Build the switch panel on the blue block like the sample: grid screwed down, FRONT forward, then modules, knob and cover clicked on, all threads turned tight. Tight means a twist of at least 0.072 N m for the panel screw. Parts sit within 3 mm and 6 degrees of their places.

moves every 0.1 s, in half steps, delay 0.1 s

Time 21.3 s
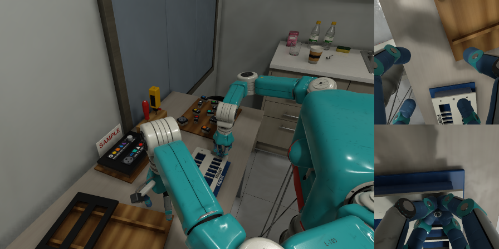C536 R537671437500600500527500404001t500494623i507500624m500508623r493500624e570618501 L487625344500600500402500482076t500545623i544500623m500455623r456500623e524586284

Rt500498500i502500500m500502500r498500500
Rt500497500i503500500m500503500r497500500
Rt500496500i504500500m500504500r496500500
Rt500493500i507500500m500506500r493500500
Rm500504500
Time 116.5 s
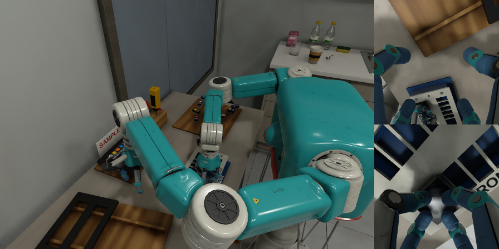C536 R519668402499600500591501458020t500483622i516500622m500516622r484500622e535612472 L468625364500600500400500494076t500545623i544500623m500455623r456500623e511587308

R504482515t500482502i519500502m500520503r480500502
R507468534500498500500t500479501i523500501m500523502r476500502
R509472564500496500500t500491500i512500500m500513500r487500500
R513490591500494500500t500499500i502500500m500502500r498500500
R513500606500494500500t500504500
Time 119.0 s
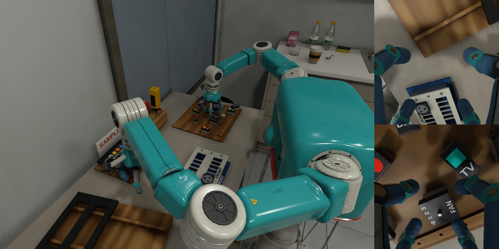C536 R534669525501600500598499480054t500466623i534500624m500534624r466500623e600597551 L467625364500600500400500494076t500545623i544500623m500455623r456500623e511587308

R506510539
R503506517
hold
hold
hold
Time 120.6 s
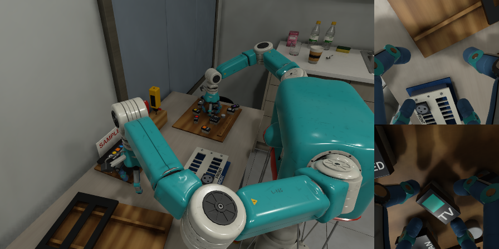C536 R534677532500600500598500483051t500467623i532500623m500532624r467500623e599600551 L467625364500600500400500494076t500545623i544500623m500455623r456500623e511587308

Rt500505500i494500500m500494500r506500500
Rt500505500i494500500m500494500r506500500
Rt500501499i498500499m500497499r502500499
Rt500504498i494500498m500492497r506500498
R502494500
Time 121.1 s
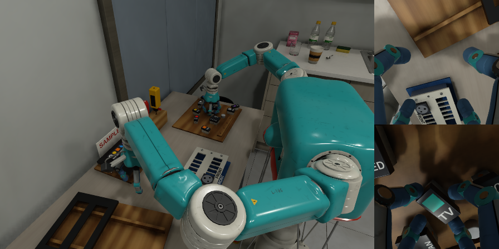C536 R534677532500600500598500483042t500472624i525500623m500527624r475500623e599600551 L467625364500600500400500494076t500545623i544500623m500455623r456500623e511587308

R502478500t500506499
R501458494
R499444471500502500500
R499440445
R496458416500504500500
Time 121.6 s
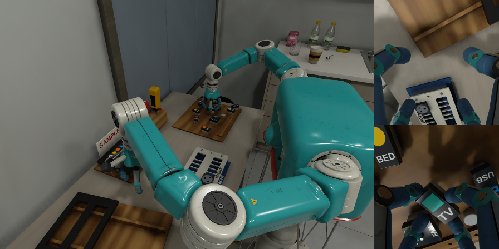C536 R534669528500600500598500482041t500472624i521500622m500527623r479500622e599596551 L467625364500600500400500494076t500545623i544500623m500455623r456500623e511587308

R495478398500506498500
R494490391500508498500
R494492390502508500500
R495492388500506502500e425514473
R494492391500506500500e419514464
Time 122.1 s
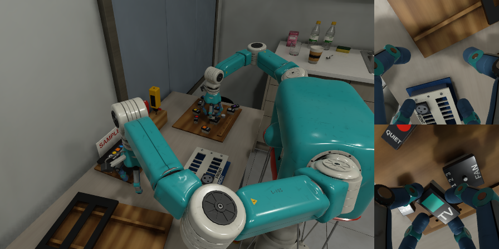C536 R532664500500600501597500476041t500472624i521500622m500527623r479500622e583600546 L467625364500600500400500494076t500545623i544500623m500455623r456500623e511587308

R494492391500506500500
R492490389500508500500
R494492390500508500500
R494492390500506500500
R494492390500506502500
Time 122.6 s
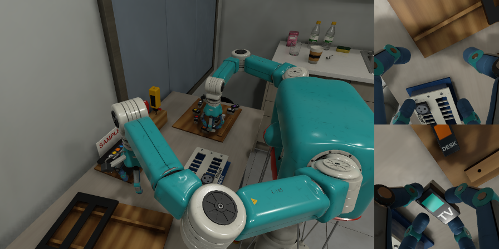C536 R529662471500600500595500470041t500472624i521500622m500527623r479500622e560605532 L467625364500600500400500494076t500545623i544500623m500455623r456500623e511587308

R494492390500508502500
R495492388500508500500
R494492390500506500500
R494492391500506502500
R494492391500506502500
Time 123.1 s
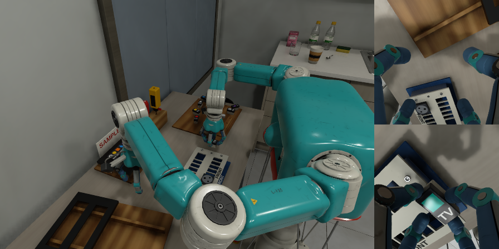C536 R527661441500600500593500464041t500472624i521500622m500527623r479500622e542608507 L467625364500600500400500494076t500545623i544500623m500455623r456500623e511587308

R496492394500506500500
R496492402500506500500
R496496426500506502500
R498500451
R500504478
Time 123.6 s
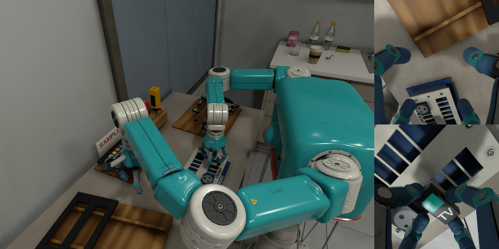C536 R525660417500600501591500459041t500472624i521500622m500527623r479500622e535607486 L467625363500600500400500494076t500545623i544500623m500455623r456500623e511587308

R501506494498500500500
R502506498
R502506500
hold
hold
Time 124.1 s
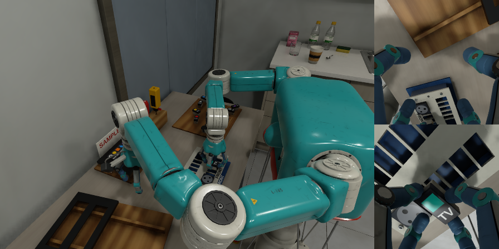C536 R525662415500600500591500459041t500472624i521500622m500527623r479500622e535609485 L467625364500600500400500494076t500545623i544500623m500455623r456500623e511587308

hold
R502504500
R502510498500502500500
R502516498
R500518500
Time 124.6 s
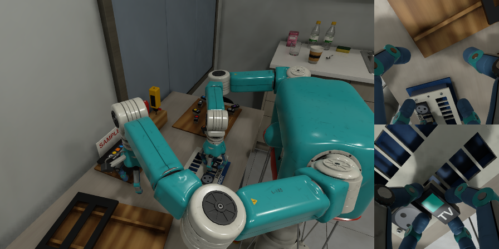C536 R525664415500600500591500458041t500472624i521500622m500527623r479500622e535609485 L467625364500600500400500494076t500545623i544500623m500455623r456500623e511587308

R500516500
R502512500
R502506500
hold
hold
R502502500t500512495i490500496m500485495r509500496
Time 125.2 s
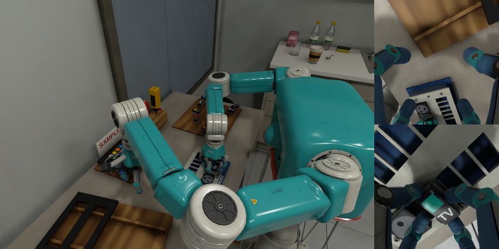C536 R525668415500600500591500458041t500472624i521500622m500527623r479500622e535612485 L467625364500600500400500494076t500545623i544500623m500455623r456500623e511587308

R502504500i488500495m500484494r511500495
Rt500504499i497500499m500494498r502500499
Rt500498501i503500501m500501500r493500503
Rt500497501i505500501m500502500r491500503
Rt500496500i506500501m500504500r492500502
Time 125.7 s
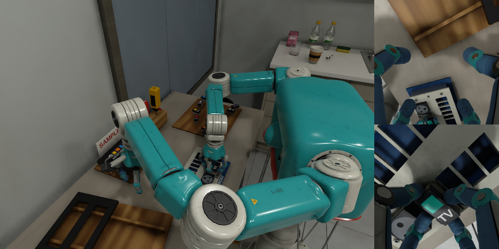C536 R525668415500600500591500458044t500471624i521500622m500528623r480500621e536612485 L467625364500600500400500494076t500545623i544500623m500455623r456500623e511587308

Rt500496500i505500500m500504500r494500501
R500498498t500498500i506500501m500503500r493500501
Ri506500501m500501500r494500501
R502496500t500501500r495500501
R502486500r496500501
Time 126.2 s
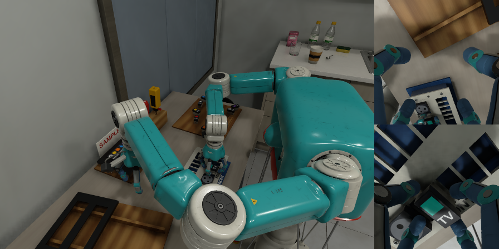C536 R525669415500600500591500458050t500468624i529500623m500531623r473500622e536612485 L467625364500600500400500494076t500545623i544500623m500455623r456500623e511587308

R502476500r496500501
R504472501i501500500
R505476505i501500500
R504484503
hold
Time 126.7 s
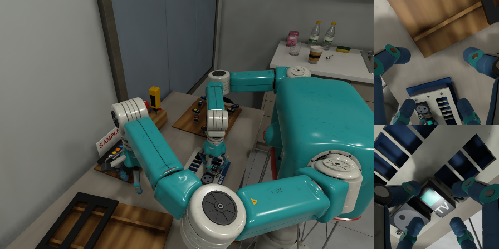C536 R525664415500600500591500458049t500469624i530500623m500531623r469500623e535610486 L467625364500600500400500494076t500545623i544500623m500455623r456500623e511587308

hold
R502498500t500506499i496500500m500495500r504500500
Rt500514499i488500500m500488500r512500500
Rm500488500r512500500
Rt500503499i495500499m500494498r506500498
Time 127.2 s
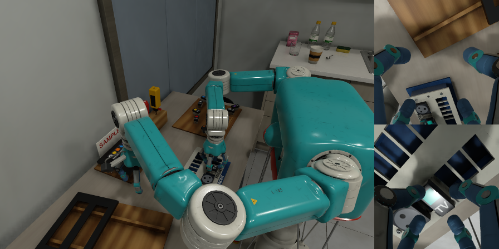C536 R525664415500600500591500458034t500478623i525500623m500525624r475500624e535609486 L467625364500600500400500494076t500545623i544500623m500455623r456500623e511587308

Rt500514493i479500490m500478489r522500489
Rt500502500i497500499m500496499r504500499
Rt500512495i483500492m500483492r517500492
Rt500495504i506500505m500507505r493500505
R502500500t500504499i494500498m500494498r506500498
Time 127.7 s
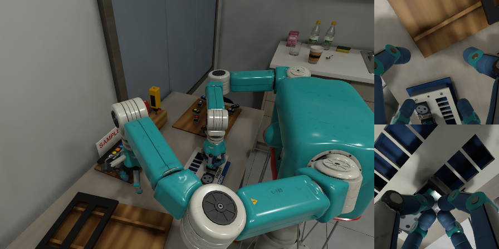C536 R525664415500600500591500458005t500490619i509500618m500508618r492500618e535609486 L467625364500600500400500494076t500545623i544500623m500455623r456500623e511587308

R502510500t500494504i508500505m500509505r491500505
R502520500
R500526498t500495502i507500503
R502532498t500496501i506500502m500506502
R502532500t500496501m500506502
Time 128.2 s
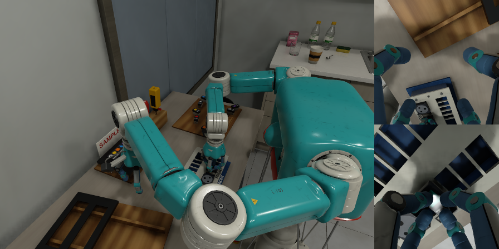C536 R525668415500600500591500458015t500485622i516500623m500513621r484500623e536612486 L467625364500600500400500494076t500545623i544500623m500455623r456500623e511587308

R502538502i501500500m500507503
R502530500t500495503m500507504
R502526500t500490503i504500500m500512504r496500500
R502514500t500488504m500513505
R502496502t500485504i505500500m500516505r495500500
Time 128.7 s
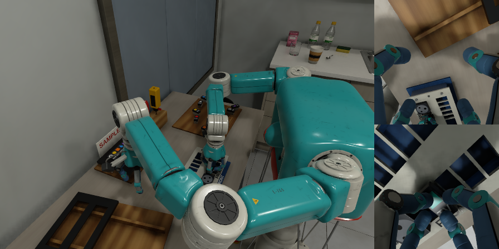C536 R525669415499600500591501458016t500486620i519500623m500514620r482500623e536612486 L468625364500600500400500494076t500545623i544500623m500455623r456500623e511587308

R504478513t500474504i512500500m500528505r488500500
R507466532t500474501i513500500m500530502r487500500
R512472563t500491500i510500500m500513500
R515490590t500503499m500498499
R515500602t500508500m500492499
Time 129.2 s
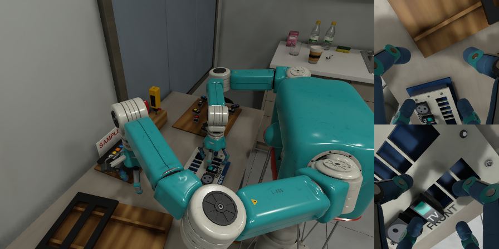C536 R527664428500600500591500458066t500461624i533500623m500540624r468500623e538610498 L467625364500600500400500494076t500545623i544500623m500455623r456500623e511587308

R515502602
R515502602
R517502602
R515502602m500499500
R515502602
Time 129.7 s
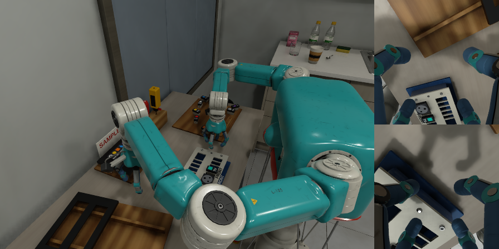C536 R531665453500600500591500458054t500467624i533500623m500534623r467500623e549609519 L467625364500600500400500494076t500545623i544500623m500455623r456500623e511587308

R515502602e576480580
R517502602
R517502602500502498500
R516502600
R515502602
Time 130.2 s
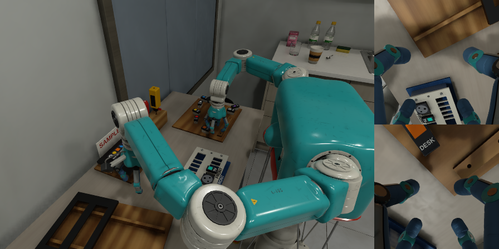C536 R535667483500600500591500458054t500467624i533500623m500534623r467500623e575604542 L467625364500600500400500494076t500545623i544500623m500455623r456500623e511587308

R515502602
R515502602
R515504602500500500500
R515502604
R517502602
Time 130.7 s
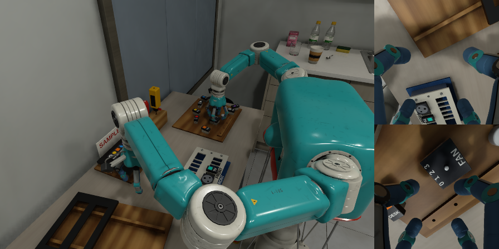C536 R539668511500600500591500458054t500467624i533500623m500534623r467500623e597597550 L467625364500600500400500494076t500545623i544500623m500455623r456500623e511587308

R516502600
R515504602498502500500
R514502598
R514502587
R510508562e516484499
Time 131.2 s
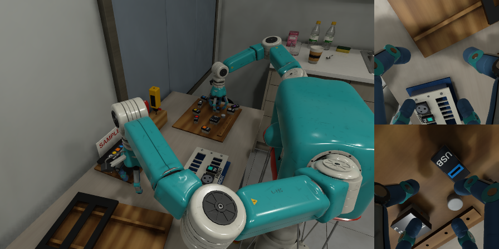C536 R543669537500600500590499457054t500467624i533500623m500534623r467500623e610592551 L467625364500600500400500494076t500545623i544500623m500455623r456500623e511587308

R506512536e506492499
R501506516e502500500
hold
hold
hold
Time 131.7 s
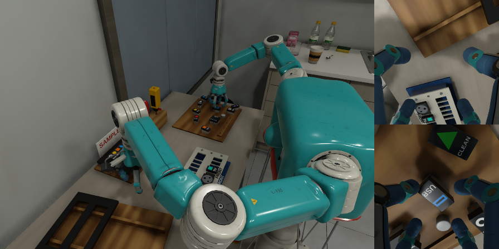C536 R544671542500600500590500457054t500467624i533500623m500534623r467500623e610591551 L467625364500600500400500494076t500545623i544500623m500455623r456500623e511587308

hold
hold
R500508500t500501500i499500500m500499500r501500500
R500520500
R500526502
R500522500t500505500i496500500m500495500r504500500
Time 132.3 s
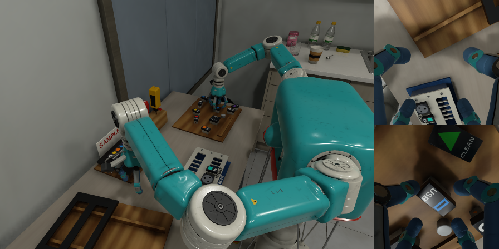C536 R544675542501600500590499457052t500468624i533500623m500533623r467500623e609593551 L467625364500600500400500494076t500545623i544500623m500455623r456500623e511587308

R502512498t500506500i490500500m500494500r505500500
Rt500506500i495500500r505500500
R502498500t500506500i495500500m500494500r505500500
Rt500501500i496500500m500499500r505500500
Rt500503499i499500500m500497499r501500500
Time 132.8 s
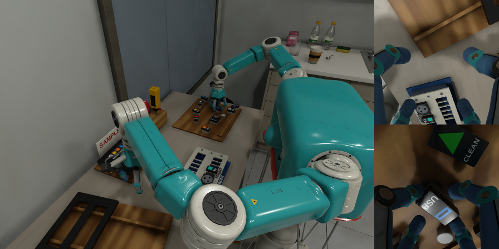C536 R544677542501600500590500457042t500473624i526500623m500529624r473500623e609594551 L467625364500600500400500494076t500545623i544500623m500455623r456500623e511587308

Rt500506497i495500498m500492497r505500498
Rt500506498
R502494500t500506498i496500498m500491497
R502480500
R501460496500498502500m500492498
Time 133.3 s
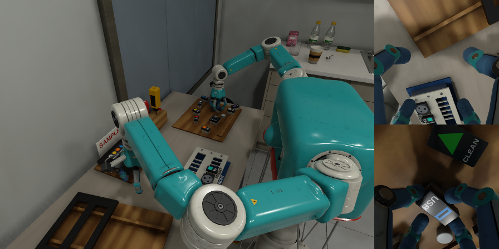C536 R544676542501600500590499457041t500474623i520500621m500528623r479500621e609594551 L467625364500600500400500494076t500545623i544500623m500455623r456500623e511587308

R498444475500484502500
R495438448500466500500
R489456423502448500500
R486480404500434500500
R487492396500428500500
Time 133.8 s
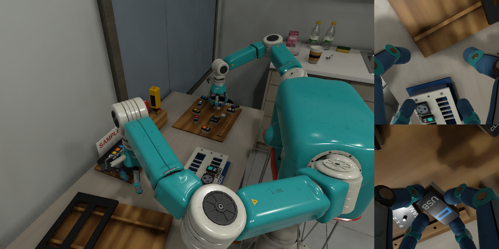C536 R542665530500600500599500485041t500474623i520500621m500528623r479500621e608590551 L467625364500600500400500494076t500545623i544500623m500455623r456500623e511587308

R485492394500426500500
R487492396500428500500
R487492396500428500500
R485494394500428500500e416524480
R485494394500428500500e410520469
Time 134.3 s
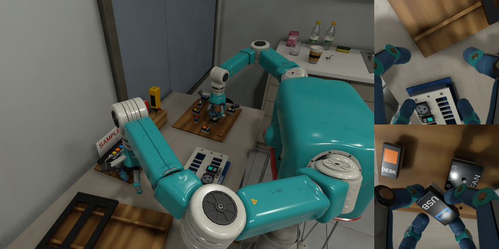C536 R537663499500600500583500556041t500474623i520500621m500528623r479500621e588598548 L467625364500600500400500494076t500545623i544500623m500455623r456500623e511587308

R485492394500428500500
R487492396500428500500
R487492394500428500500
R487494396500430500500
R485492396500430500500
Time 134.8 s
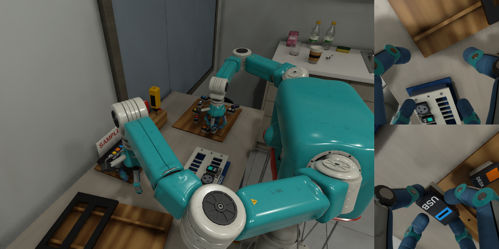C536 R533662473500600500536500593041t500474623i520500621m500528623r479500621e568603538 L467625364500600500400500494076t500545623i544500623m500455623r456500623e511587308

R485492396500428500500
R485492394500428500500
R487494394500428500500
R487494396500428500500
R487492396500428500500e448492402
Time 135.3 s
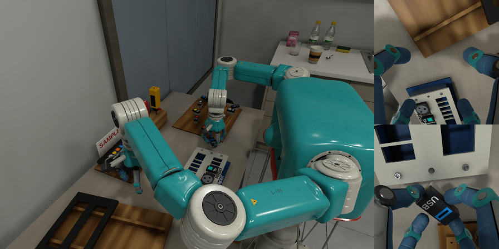C536 R528661442500600500463500593041t500474623i520500621m500528623r479500621e544606512 L467625364500600500400500494076t500545623i544500623m500455623r456500623e511587308

R487492396500428500500
R485492394500428500500
R486494400500432500500
R489494409500438500500
R493498434500454500500
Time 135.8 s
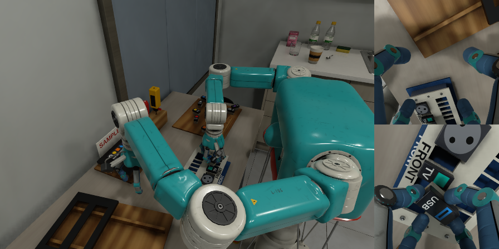C536 R524660415500600500415500553041t500474623i520500621m500528623r479500621e535604486 L467625364500600500400500494076t500545623i544500623m500455623r456500623e511587308

R497502459498470502500
R499504484498486502500
R501506496
R500506500
R502504500
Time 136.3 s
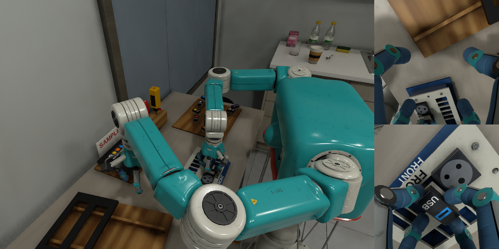C536 R523662410500600500409500541041t500474623i520500621m500528623r479500621e534604481 L467625364500600500400500494076t500545623i544500623m500455623r456500623e511587308

R502502500
hold
hold
hold
R504502501
R504510501500498500500
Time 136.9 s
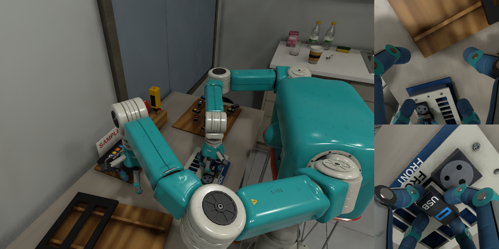C536 R523662410500600499409500541041t500474623i520500621m500528623r479500621e534605481 L467625364500600500400500494076t500545623i544500623m500455623r456500623e511587308

R504516503
R502516500
R502516500
R502514500
hold
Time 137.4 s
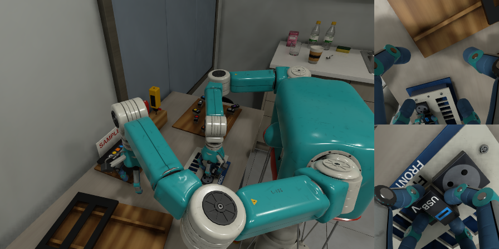C536 R523668410500600499409500541041t500474623i520500621m500528623r479500621e534608481 L467625364500600500400500494076t500545623i544500623m500455623r456500623e511587308

hold
hold
R500502498t500511496i492500497m500483494r509500497
R500504498i490500496r511500496
R502504500t500504499i498500499m500494498r502500499
R502502500t500499500i504500501m500502500r494500502
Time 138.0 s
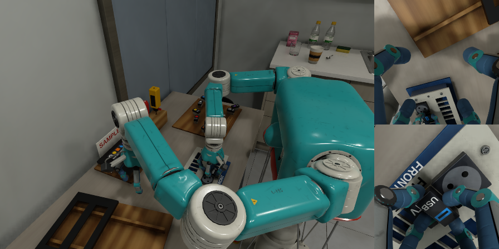C536 R523668410500600499409500541040t500474623i517500620m500528623r484500620e534608481 L467625364500600500400500494076t500545623i544500623m500455623r456500623e511587308

Rt500497500i505500501m500503500r492500502
Rt500496500i506500501m500504500r492500501
Rt500496500i506500501m500504500r493500501
Rm500502500
Ri505500501r495500501
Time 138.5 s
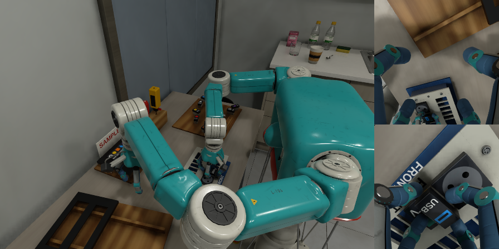C536 R523669410500600499409500541049t500470623i522500621m500532623r476500621e534608481 L467625364500600500400500494076t500545623i544500623m500455623r456500623e511587308

R502496500m500499500
R502488500
R502478500
R500474498i503500501r498500501
R500476498502502500500i503500501r498500501
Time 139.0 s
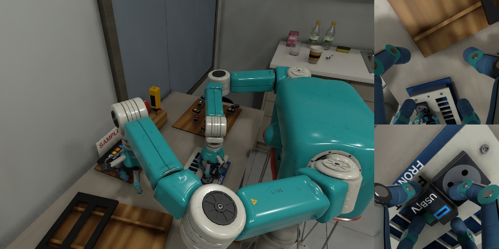C536 R523666410500600499409500541050t500469623i527500622m500532623r472500622e534607481 L467625364500600500400500494076t500545623i544500623m500455623r456500623e511587308

R500484500502510500500i503500501m500499500r498500501
R500492500500520500500i503500501
R500496500500534500500
R502498500500548500500r499500500
R502498498500558502500
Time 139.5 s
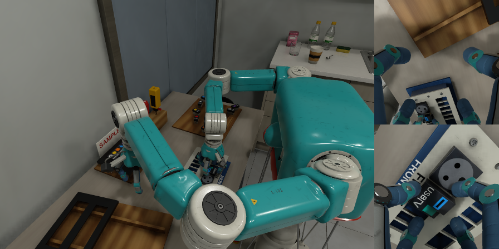C536 R523663410500600500418500557049t500469623i531500623m500531623r470500623e534606480 L467625364500600500400500494076t500545623i544500623m500455623r456500623e511587308

R502498498500560502500r499500500
R502496500500556502500
R502498500498552502500
R502498500498540500500
R502498500500526500500t500505500i496500500m500496500r504500500
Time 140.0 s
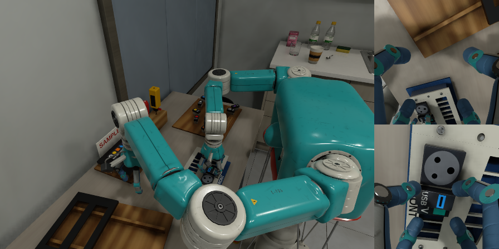C536 R523664410500600500457500590049t500469623i531500623m500531623r469500623e534606481 L467625364500600500400500494076t500545623i544500623m500455623r456500623e511587308

Rt500513500i488500500m500488500r512500500
R502496498t500513500i488500500m500488500
R502496498500500500500t500513500i488500500m500487500r512500500
Rt500506500i489500500m500489500r511500500
Rt500506500i494500500m500494500r505500500
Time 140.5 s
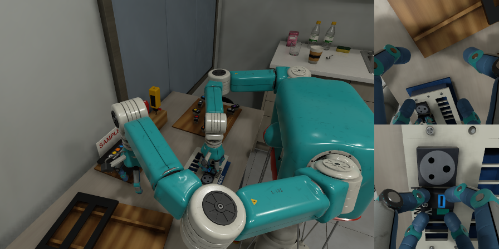C536 R523663410500600500464500593021t500484624i518500624m500518624r482500623e534606480 L467625364500600500400500494076t500545623i544500623m500455623r456500623e511587308

Rt500502499i497500499m500497499r504500499
Rt500507497i492500496m500492496r508500496
Rt500501500i498500500m500498500r503500500
hold
R500500500
